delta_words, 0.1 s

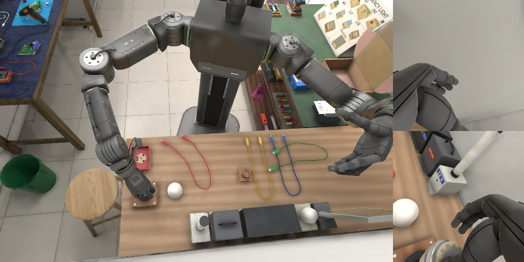R -131 760 188, 0 100 0, 69 0 -73, 40, tips 10 9 105, 20 61 105, 5 62 105, -9 33 55, -18 33 50. L 277 334 171, -99 -10 7, 10 -33 94, 81, tips 13 10 103, 18 -89 104, 3 -89 105, -11 -90 102, -24 -88 86. Base. Camera 898, 5 88 48, 100 -6 0

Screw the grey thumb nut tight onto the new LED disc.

R left 2 away 1 tipaway 0 close 19t506517498i500500500m500500500r500500500l500500500 L right 1 near 1 tipaway 0
